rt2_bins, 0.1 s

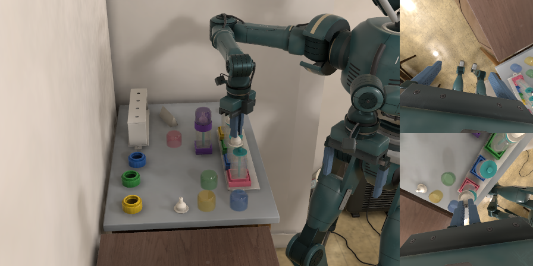R 355 -290 180, 1 -1 -100, -100 -5 -1, 11. L 486 145 291, 0 0 -100, 0 -100 0, 110. Base. Camera 1387 555 962, -62 -60 -51, -69 72 0

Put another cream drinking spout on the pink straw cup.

0 126 129 126 128 128 128 233 128 128 128 128 128 128 0 128 128 128
